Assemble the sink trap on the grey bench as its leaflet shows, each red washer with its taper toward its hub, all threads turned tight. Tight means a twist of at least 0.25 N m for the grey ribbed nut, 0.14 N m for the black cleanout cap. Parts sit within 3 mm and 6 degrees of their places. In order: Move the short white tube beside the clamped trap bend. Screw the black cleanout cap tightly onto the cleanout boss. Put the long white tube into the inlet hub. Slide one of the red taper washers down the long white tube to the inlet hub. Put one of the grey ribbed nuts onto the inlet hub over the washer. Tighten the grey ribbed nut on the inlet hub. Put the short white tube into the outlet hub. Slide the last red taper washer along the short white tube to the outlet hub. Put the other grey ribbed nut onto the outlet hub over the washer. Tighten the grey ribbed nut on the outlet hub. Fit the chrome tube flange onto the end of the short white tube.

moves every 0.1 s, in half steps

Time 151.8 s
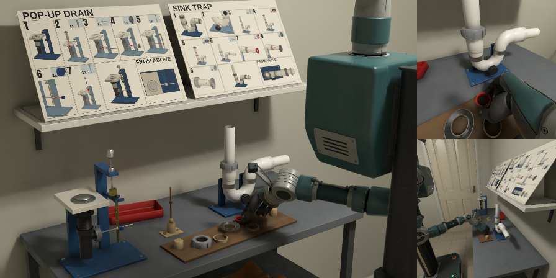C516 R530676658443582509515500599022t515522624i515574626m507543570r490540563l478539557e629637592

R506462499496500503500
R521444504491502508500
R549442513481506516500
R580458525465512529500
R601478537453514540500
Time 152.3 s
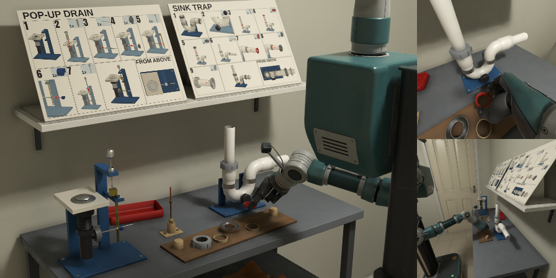C516 R538665660435576500518515597022t515522624i515574626m507543570r490540563l478539557e638634594

R605484548448516547500e610444529
R600486560448516547500e600436539
R591486568448516545500e580436545
R582486575448516545500e545458532
R576486585448516547500e512480528
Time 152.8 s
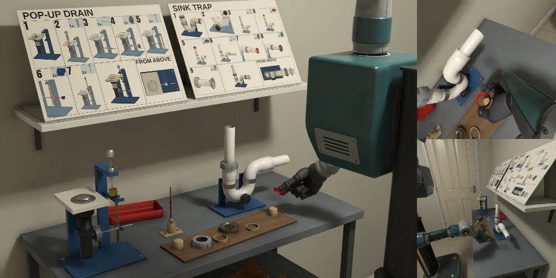C516 R562660676410540485515562577022t515522624i515574626m507543570r490540563l478539557e659621602

R569488590448516547500e486496533
R562488598446518547500e464502546
R552488596448516547500
R540488590454514544500
R529490574460512536500
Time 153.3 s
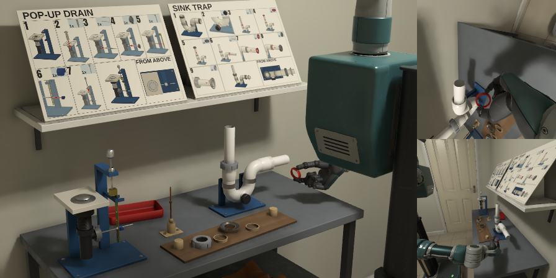C516 R576656698401498489494589544022t515522624i515574626m507543570r490540563l478539557e650621614

R521492553472510524500
R512496530482506514500
hold
R500498500
hold
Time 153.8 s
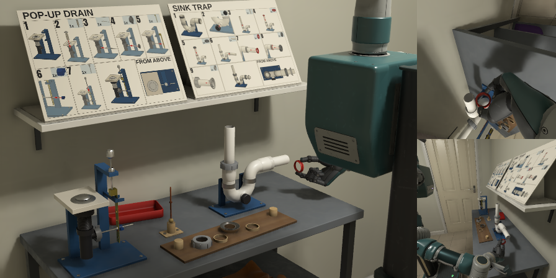C516 R580654709402481497481594528022t515522624i515574626m507543570r490540563l478539557e644619621

hold
R485490517500502500500
R473482536
R466480544
R472484534498500500500
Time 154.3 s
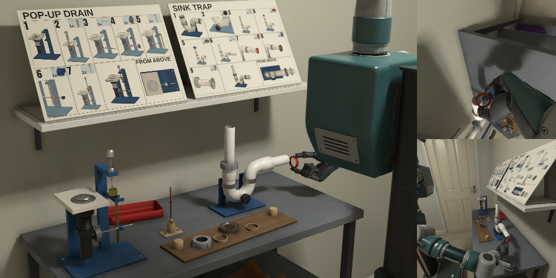C516 R577652714402481498481594528022t515522624i515574626m507543570r490540563l478539557e639617627

R481488518
R488494500
R492498491
R492496489
R490496490
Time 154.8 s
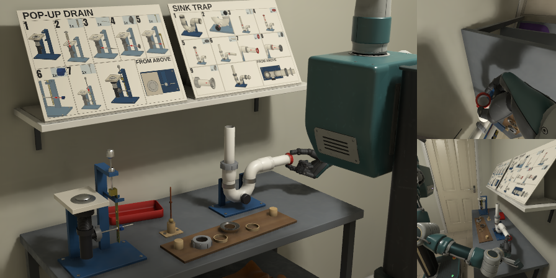C516 R572650717402480498481594527022t515522624i515574626m507543570r490540563l478539557e636617629

R489498488
R487498488
R483498487
R474496481
R466498472
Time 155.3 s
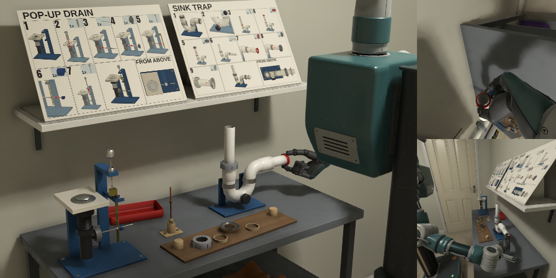C516 R569650715402480498481594527022t515522624i515574626m507543570r490540563l478539557e636619626

R456498466
R452496463
R459496469
R471496477
R478498482
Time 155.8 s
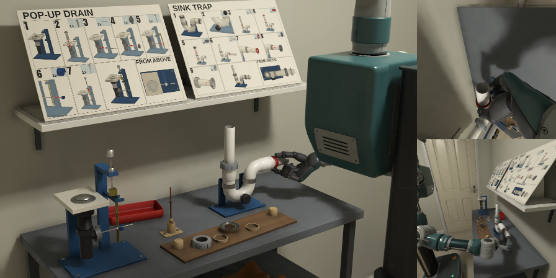C516 R559650708402481498481594527022t515522624i515574626m507543570r490540563l478539557e636623621

R483498485
hold
R497498495
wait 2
R497498496
R495498495
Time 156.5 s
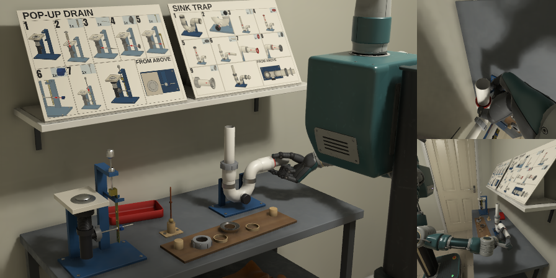C516 R556650706402480498481594527022t515521624i515574626m507543570r490540563l478539557e636623620

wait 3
Rt500502500i500498500
Rt499500500i500499500
Rt500499500i500501500
Rt500498500i500502500
Rt500498500i500503500
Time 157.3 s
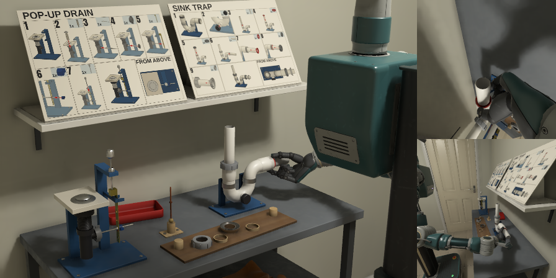C516 R556650705402480498481594527025t515520624i515575626m507543570r490540563l478539557e636623620

Rt500497500i500503500
Rt500496500i500504500
Rm500500501r500500501l500500501
Ri500501500m500500502r500500502l500500502
Rm500500503
Rr500500502
Rm500500502l501500501
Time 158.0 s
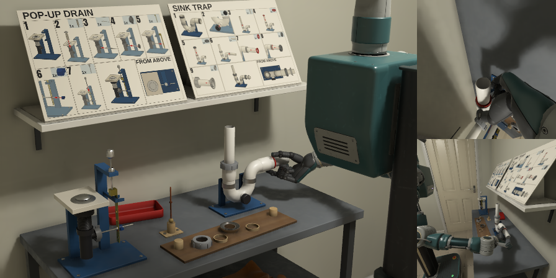C516 R556650705402480498481594527031t515515624i515579626m506543574r490540565l479539559e636623620

hold
hold
R508502488
R523510471
R528516447506498499500t500494500i500505500
R514514428517490495500t500490500i500509500e542510453
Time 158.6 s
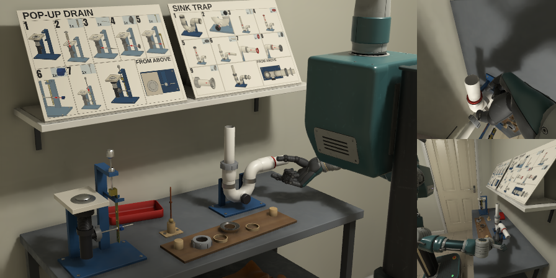C516 R559652698402481496481594530035t515512624i515582626m506543574r490540565l479539559e640625615

R485508413531482490500e534510456
R451500406546472485500e524508465
R429496400555466481500
R421494400559464480500
R422496397559464478500
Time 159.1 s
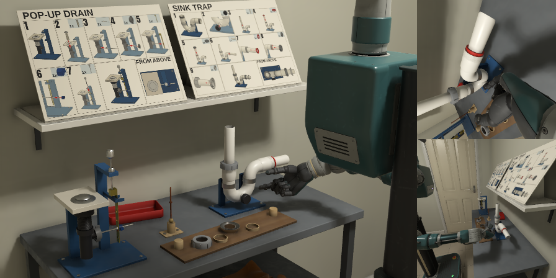C516 R545654674406505468482576562046t515505624i515588626m506543574r490540565l479539559e646627607

R422498397557464478500
R422500397557464480500
R422502397557464480500
R422504395559464480500
R422506395559464478500
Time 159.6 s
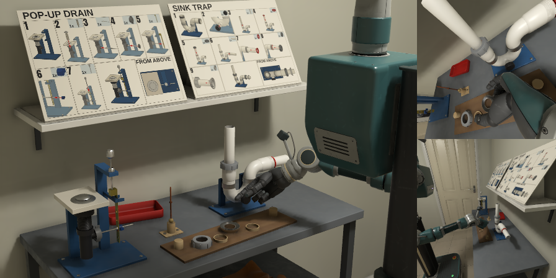C516 R527656647423543452470542586046t515505624i515588626m506543574r490540565l479539559e643629604

R422508395559464478500
R422512397559464478500
R427514400557466480500
R433514407551470482500
R446510425542476486500
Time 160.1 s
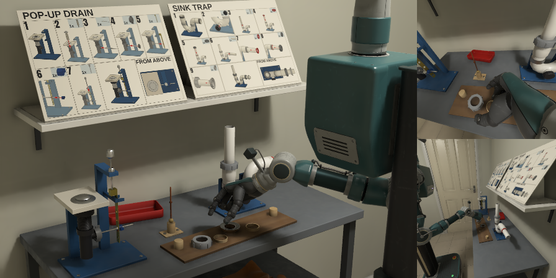C516 R509661623447576462449507585046t515505624i515588626m506543574r490540565l479539559e629635599

R461508447529482490500
R480506469517490495500
hold
R499500496
R500500498500500500500
hold
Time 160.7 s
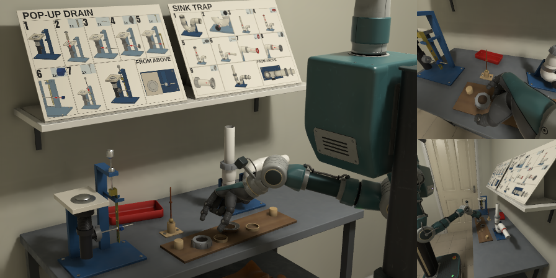C516 R505662618452582467443500582046t515505624i515588626m506543574r490540565l479539559e623637597

R496502499
R485518505
R471536510500498498500
R470550512
R477550509
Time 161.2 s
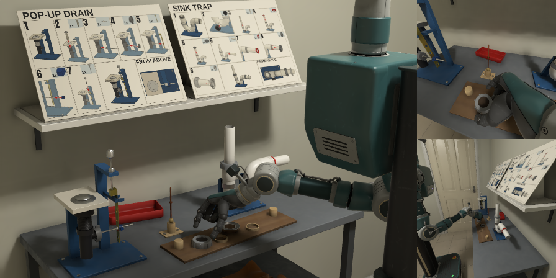C516 R500670621454582466442501582046t515505624i515588626m506543574r490540565l479539559e619637598

R490546502
R498538498
R502524498
hold
R500500498
Rt500504500i500499500
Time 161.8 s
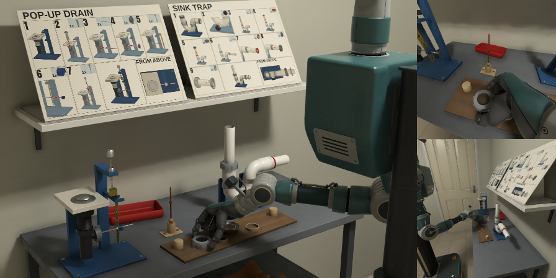C516 R500677621453582467443501582046t515505624i515588626m506543574r490540565l479539559e618637597

Rt500506500i500497500
hold
Rt500504500i500497500
Rt500504500i500497500
Ri500497500
Rt500503500i500496500
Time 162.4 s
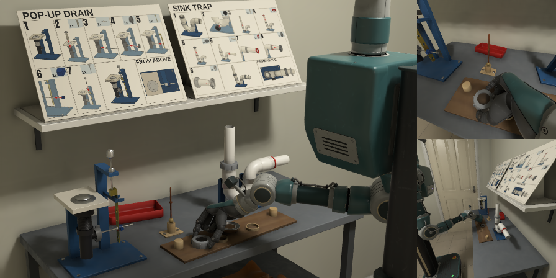C516 R500677621453582467443501582036t515512624i515584626m506543574r490540565l479539559e618637597

Rt500501500i500498500
Rt501507500i501493500m500500498r500501499l500500499
Rt501513499i501488499m500500497r500500497l500500497
Rt501514499i501487499m500500497
Rt500515498i501485498m500500497r500500497
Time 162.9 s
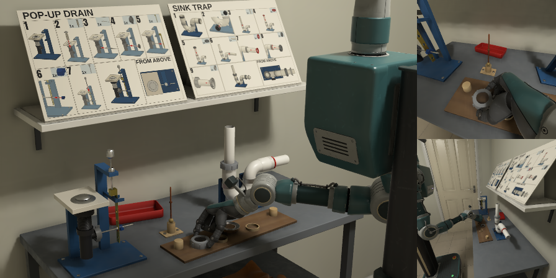C516 R500677621453582467443501582032t516515625i515580626m507543571r491540563l479539557e618637597

Rm500500497r500500497l501501498
Rm500500497l501501498
Rt501515498m500500497r499500497l500501498
Rm500500497l500500498
Rm500500497r500501497l500500498
hold
Rm500501498r500501498l500501498
hold
R500488498t501513498i501487498m500501498r499501499
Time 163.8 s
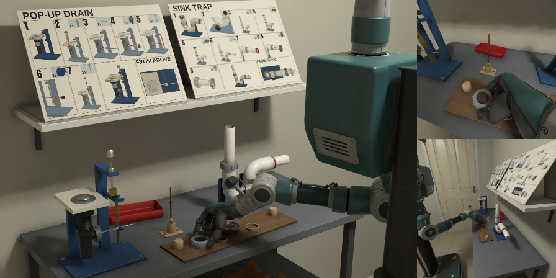C516 R500677621453582467443501582031t515516625i515580626m507544564r490541557l479541552e618637597

R500470498t501511499i501489499l500501499
R509450506498502500500t501510499i501490499r500502499
R526438519493506504500i501491499
R553446540479514508500t501509498e552486526
R582468563464522513500t501509499
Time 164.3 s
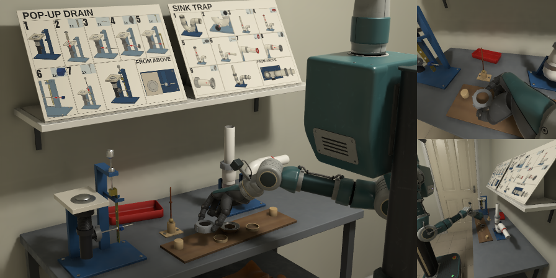C516 R504665625449578464446504584032t515516625i515580625m507545563r490543556l478542551e623636600

R602486582452528516500t501508499i501492500
R607492589449530518500
R606492593449532518500m500500501r500500501l500499501
R604494593449532518500i500492499
R603494596447532519500
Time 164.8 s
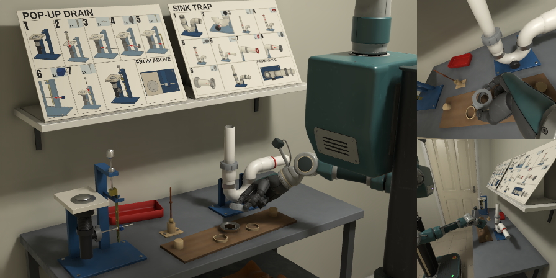C516 R528662645430553452465532588032t515515624i515581626m507545563r490543556l478542551e645627606

R603496596447532521500
R599494597447532521500t500508499l501500500
R597492597447532519500
R593492598447532519500
R591494598449532518500
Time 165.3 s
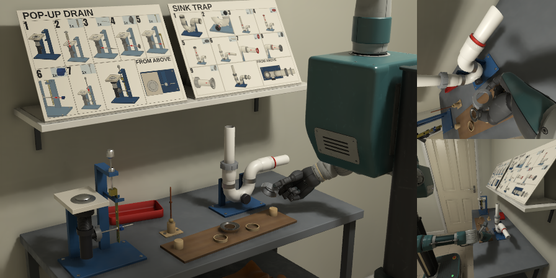C516 R555658673409514460480569570032t515515624i515581625m507545564r490543557l478541552e655620609

R589494599449532518500
R587492601447532519500
R583492598449532518500
R573492589454528517500
R557494572462524514500
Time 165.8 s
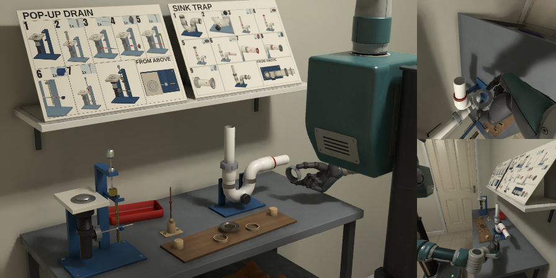C516 R576656699402486487482590539032t515515624i515581625m507545564r490543557l478541552e651618617

R540494549473516509500
R524496526485510505500
R510496510
hold
hold
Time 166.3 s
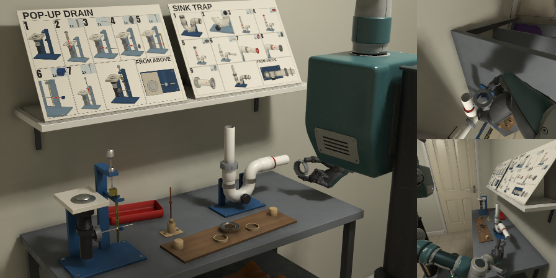C516 R582655707402480497480594528032t515515624i515581625m507545564r490543557l478541552e649616621

hold
R479488518500502500500t500512499i501488499
R463478540498504502500t501515498i502485498
R457472549498504502500
R463478540500504500500t501515497i502484498m500500499r499500499
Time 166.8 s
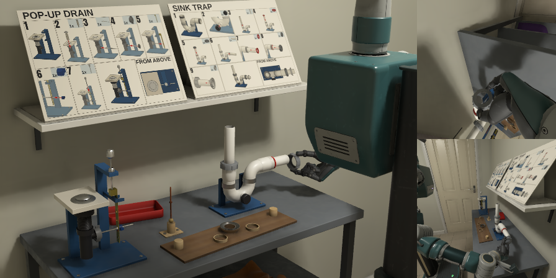C516 R576651715402479499480594528032t515516624i515580625m507545564r490543557l478541552e643615627

R475484519
R484492499500502500500
R487498486
R485498485
R483498485
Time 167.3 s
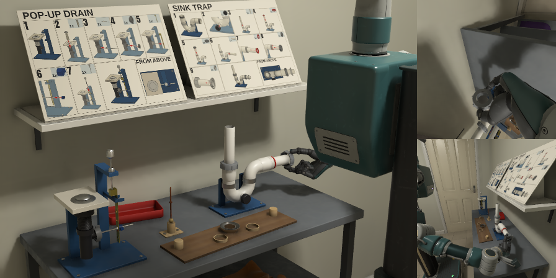C516 R571650716402479500480594528032t515516624i515580625m507545563r489543556l478541551e641616628

R483496487
R483498485
R485498485
R483498485
R480496484
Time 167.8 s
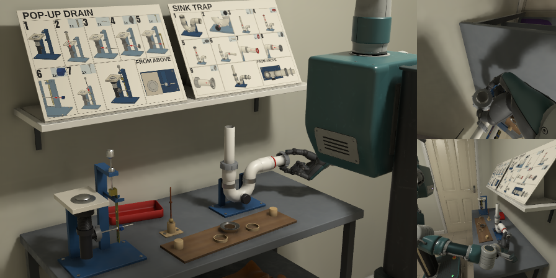C516 R568650713402479501480594528032t515516624i515580625m507545563r489543556l478541551e641617626

R469496476
R461498469
R461498469e502506491
R466496474
R474498481
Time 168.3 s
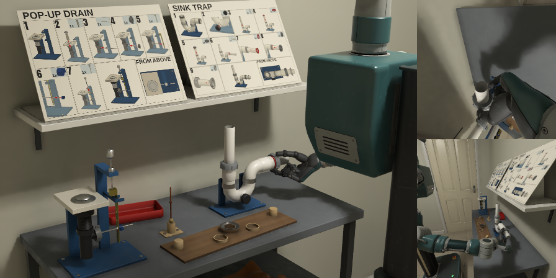C516 R559650707402479500480594528032t515516624i515580625m507545563r489543556l478541551e642619623

R478498484498500498500
R488496490488500492500
R493494493476498484500
R495492495471498479500
R495492495469498478500t503516498i501486498l500501499
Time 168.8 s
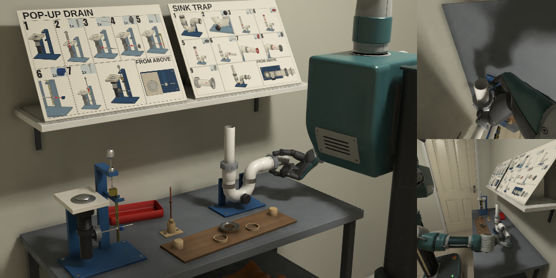C516 R557649706401488503488598515032t515515624i516579625m507545563r489543556l478541551e645615625

R495492495469500476500
R493492495469500478500
R493494497481500485500
hold
R495498495498498498500
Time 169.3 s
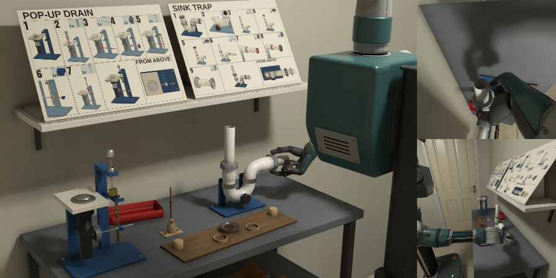C516 R557649706400503504503600496032t516515624i515579625m507545563r489543556l478542551e645609632

hold
hold
hold
R499498496500500500500
hold
hold
hold
R499498496
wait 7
Rt501513499i500489499
R497498496t500505500i500496500
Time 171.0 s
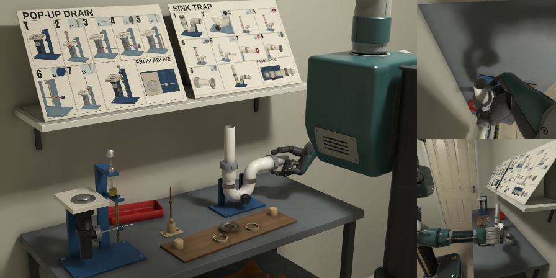C516 R558649705400503504503600496032t516515624i515579625m507545563r489543556l478542551e645609632

R493500497t500499500i500501500
Rt500499500
Rt500499500i500502500
R497498496t500498500i500502500
Rt500495500i500505500m500500501r500500501l500500501
